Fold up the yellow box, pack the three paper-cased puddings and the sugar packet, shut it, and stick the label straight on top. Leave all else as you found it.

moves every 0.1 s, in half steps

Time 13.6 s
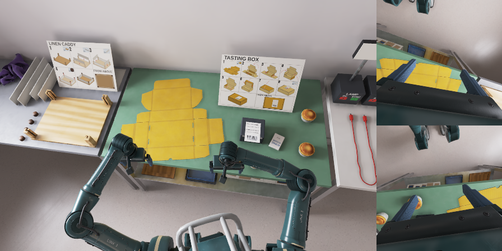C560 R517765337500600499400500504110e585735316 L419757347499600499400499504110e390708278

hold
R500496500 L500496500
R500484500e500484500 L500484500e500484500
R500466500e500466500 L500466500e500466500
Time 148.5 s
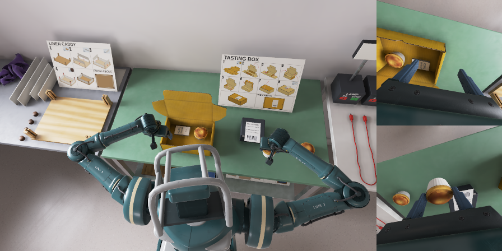C560 R569773365504598520402501518063e618725300 L438773389504598520402500518097e367723348

B500533500
B500532500
B500530500
B500527500
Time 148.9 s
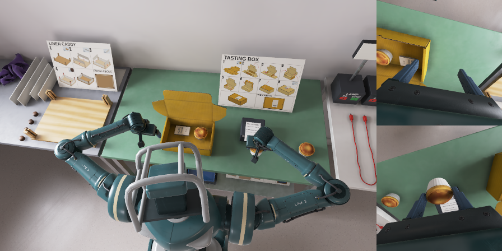C560 R555773368504598520402501518063e604725302 L424773392504598520402500518097e353723351

B499525499
B499523499
B500521500
B500519500
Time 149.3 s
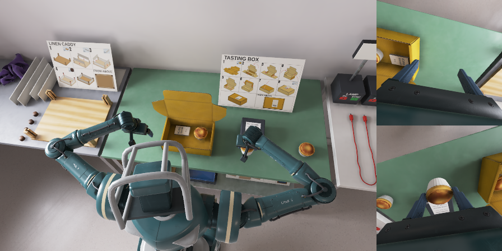C560 R544773369504598520402501519063e593725304 L414773394504598520402500518097e343723352

B500516500
B500513500
B500510500
B500507500
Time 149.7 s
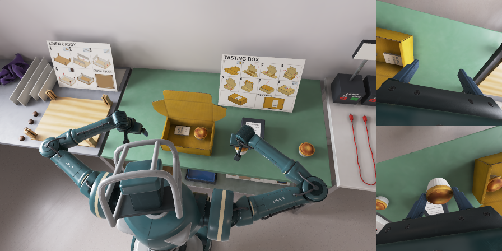C560 R539773371504598520402501519063e587725305 L408773395504598520402500518097e337723354

B500505500
hold
hold
hold
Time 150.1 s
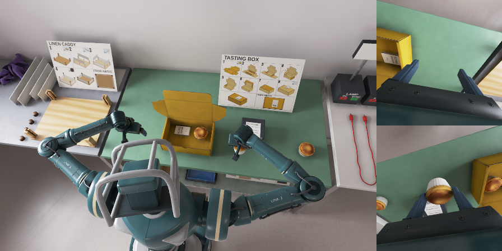C560 R537773371504598520402501519063e586725305 L407773395504598520402500518097e336723354

R449490511504496500500
R394480522511492498500
R373476528514492497500
R374476528513492499500e443474609
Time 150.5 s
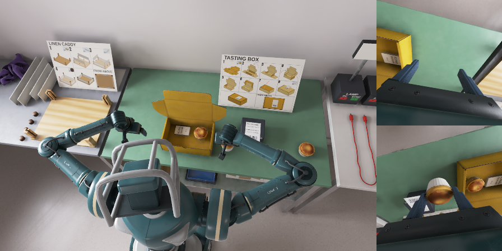C560 R519770375505596527401501514063e580723321 L407773395504598520402500518097e336723354

R378476530513492500500
R379480532513492500500
R383492544518498498500
R389508557524504498500
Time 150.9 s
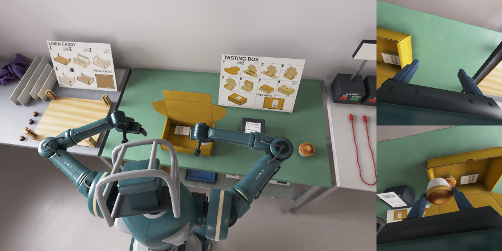C560 R493766383505593537401501511063e563718344 L407773395504598520402500518097e336723354

R402538558524508498500
R419560547520512499500
R454544526
R486516508504502501500
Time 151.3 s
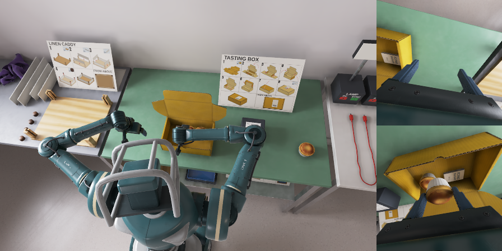C560 R475775392509587549402501517063e545722356 L407773395504598520402500518097e336723354

hold
hold
hold
hold
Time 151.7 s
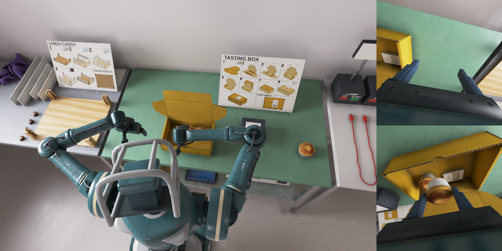C560 R475776392509587549402500517063e545722356 L407773395504598520402500518097e336723354

R502530501
R500560500
R500570500
R500568500
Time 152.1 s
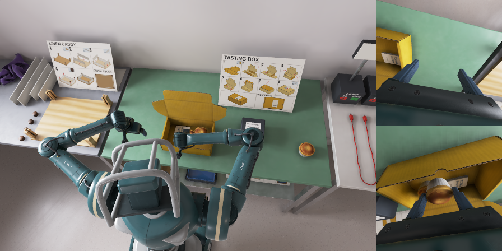C560 R475788392509587549402500517063e544728357 L407773395504598520402500518097e336723354

R500562500
R500556500
R498542499
R498528499
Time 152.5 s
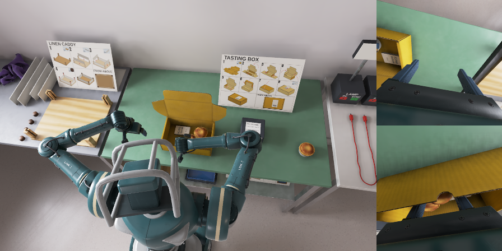C560 R475799392509587549402500517063e543734357 L407773395504598520402500518097e336723354

R500514500
hold
hold
R500500500500500500500
R500500500500500500508
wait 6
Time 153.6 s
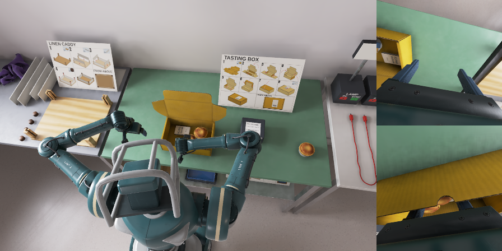C560 R475800392509586549402500517062e543735357 L407773395504598520402500518097e336723354

R500500500500500500519
hold
hold
hold
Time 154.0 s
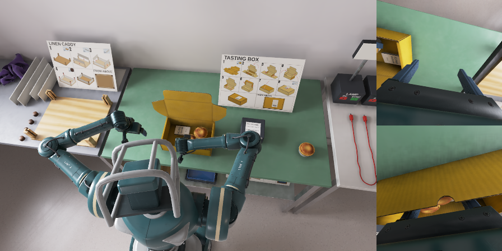C560 R475800392509586549402500517081e543735357 L407773395504598520402500518097e336723354

R500492500
R500462500
R501428498
R500404489
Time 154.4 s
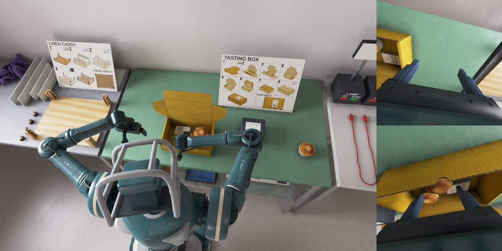C560 R475789392509586550402500517081e544730357 L407773395504598520402500518097e336723354

R509400482498502499500
R545420482496504500500
R583446484493506502500
R608470485492508504500
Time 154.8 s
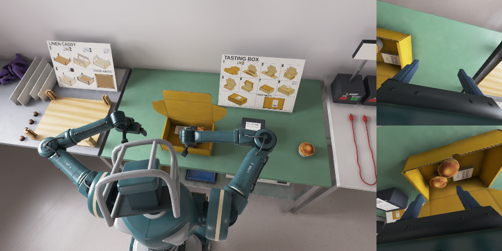C560 R488773388510588546402500521081e554721351 L407773395504598520402500518097e336723354

R620486487492508504500
R624494488490508503500
R624496488490512505500
R624498488490518505500
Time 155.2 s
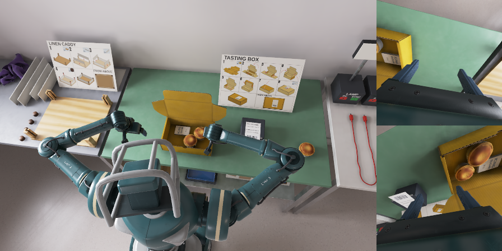C560 R515771385510591539404498529081e574722331 L407773395504598520402500518097e336723354

R624502488490524503500
R624508486492532504500
R623514486492538505500
R623514486491542507500
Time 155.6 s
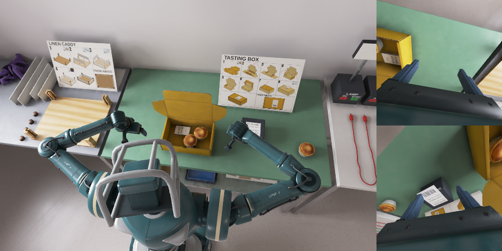C560 R542773382514594530415497552081e584725312 L407773395504598520402500518097e336723354

R624514486492542505500
R624514486490540505500
R623512486490540505500e509502459
R621512485492540505500e504496465
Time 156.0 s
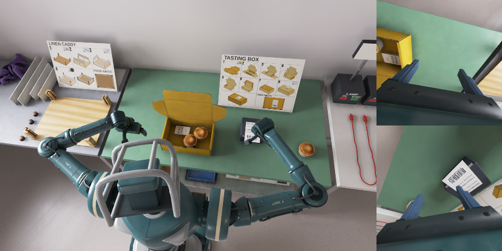C560 R570776379517597518435498576081e587726300 L407773395504598520402500518097e336723354

R621516485492534505500
R621516485494518504500
R621518485495500502500
R619520484496482500500
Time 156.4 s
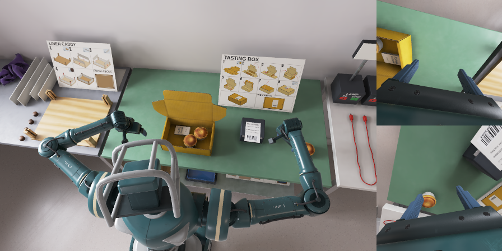C560 R597780376515598511442500581081e588727295 L407773395504598520402500518097e336723354

R617522484497468501500
R617522484497464501500
R606520486498466499500
R562512493500480500500
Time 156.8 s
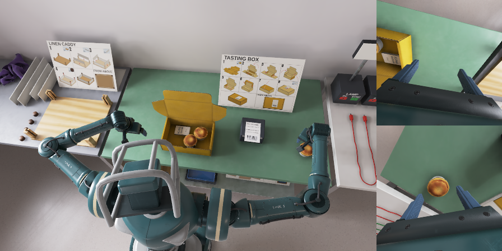C560 R621785372511599512424500565081e588728294 L407773395504598520402500518097e336723354

hold
R499498502501498498500
hold
R499500502
hold
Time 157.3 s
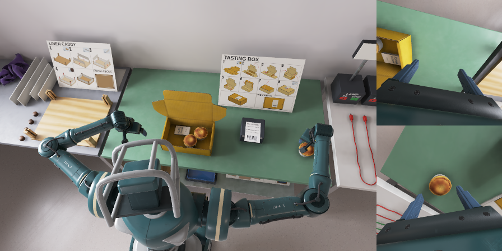C560 R621785372511599513423500564081e588729295 L407773395504598520402500518097e336723354

hold
R501506503500500500503
R508536514
R515568523
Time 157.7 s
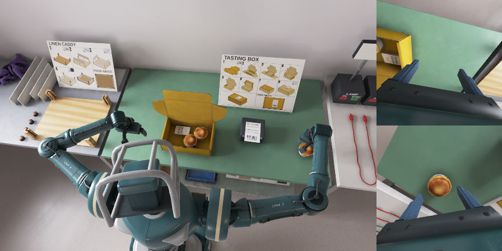C560 R622790374511599513423500564084e588729296 L407773395504598520402500518097e336723354

R513576517
R504564506
R500534500
R501510498
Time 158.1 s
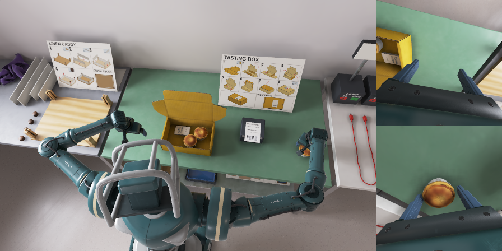C560 R623801375511599513423500564084e587733301 L407773395504598520402500518097e336723354

hold
R500500500
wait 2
R500500500500500500497
R500500500500500500496
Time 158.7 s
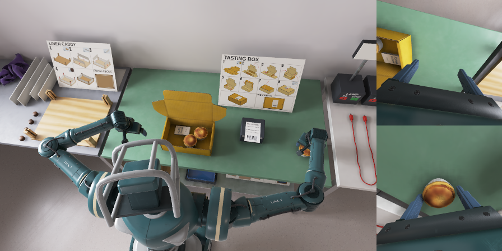C560 R623801375511598513423500564080e587733301 L407773395504598520402500518097e336723354

hold
R500500500500500500497
hold
R500500500500500500497
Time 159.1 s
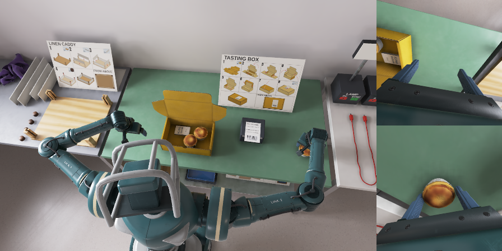C560 R623801375511598513423500564074e587733301 L407773395504598520402500518097e336723354

hold
R500500500500500500497
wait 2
R500500500500500500497
hold
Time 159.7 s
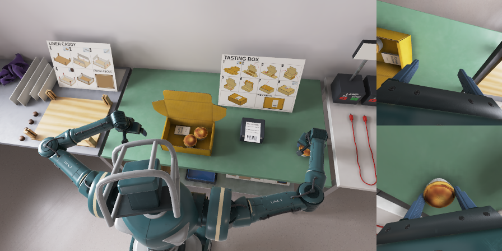C560 R623801375511598513423500564070e587733301 L407773395504598520402500518097e336723354

hold
R500500500500500500497
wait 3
R500500500500500500497
R500500500500500500496
R500500500500500500508
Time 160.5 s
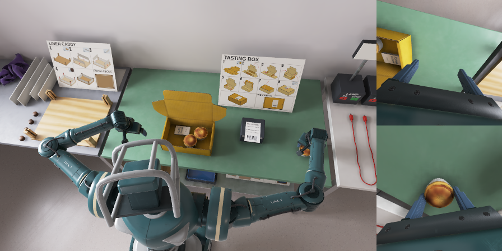C560 R623801375511598513423500564066e587733301 L407773395504598520402500518097e336723354

R500500500500500500508
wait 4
R500494500500500500508
R500484500
R499450497e503480491
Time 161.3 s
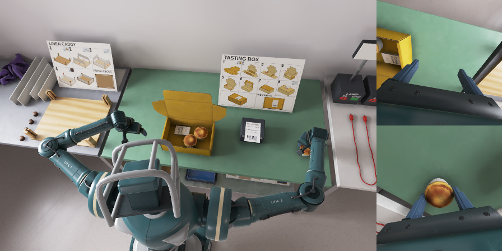C560 R623799375511599513423500564064e587732301 L407773395504598520402500518097e336723354

R497418497
R486398491500498500500
R470400489500496500500
R434430495500490500500
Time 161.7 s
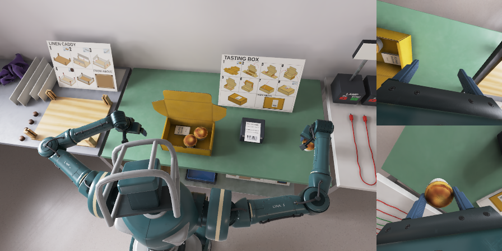C560 R618778374511598514422500563064e588727296 L407773395504598520402500518097e336723354

R397462509497482501500
R380480518498478499500
R376488518500476500500
R374492517499476502500
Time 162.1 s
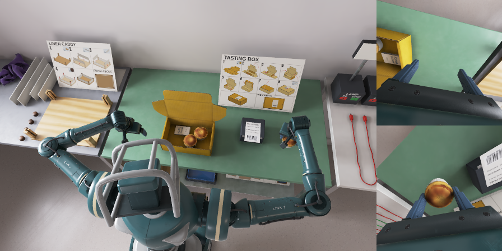C560 R592773377510598515413501549064e588727294 L407773395504598520402500518097e336723354

R373492519499476502500e495490524
R373492521499476502500
R373492519499476502500
R373494519499476502500
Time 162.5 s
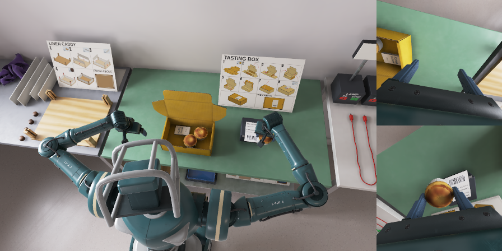C560 R565771381506599516405501532064e587725301 L407773395504598520402500518097e336723354

R375492520500476500500
R375490520500476500500
R376492518499476502500e473484573
R376500518499478502500e468484576
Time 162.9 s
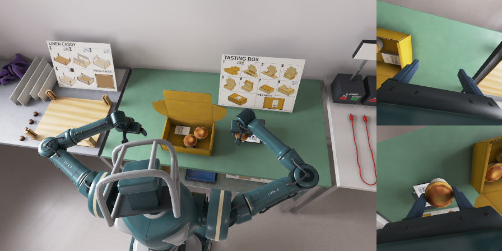C560 R537770386503599517401501515064e583722316 L407773395504598520402500518097e336723354

R376506518502478501500e460490579
R376510518500476500500e452496583
R378508519500476500500e444496584
R376508518499476502500e436494581
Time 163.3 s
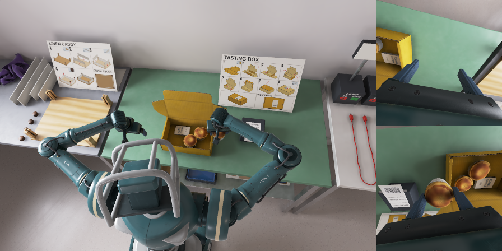C560 R510772390501599517400501497064e572721334 L407773395504598520402500518097e336723354

R376510518499476502500
R376510518502478501500
R376510518502478501500
R378508519502476501500
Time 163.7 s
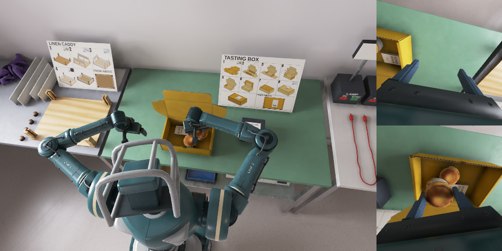C560 R482774394497599517402501479064e554721351 L407773395504598520402500518097e336723354

R378508519500476500500
R376510518500476500500
R385508517501478503500
R430504510501486503500
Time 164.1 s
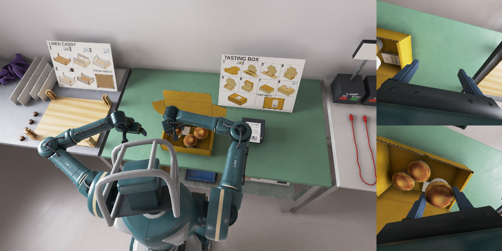C560 R456776397494599516407500463064e532722361 L407773395504598520402500518097e336723354

hold
R501500503
hold
hold
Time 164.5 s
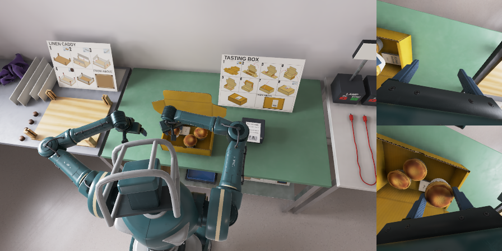C560 R456776398494599516407500462064e530722362 L407773395504598520402500518097e336723354

hold
R503528499
R501558498
R500570500
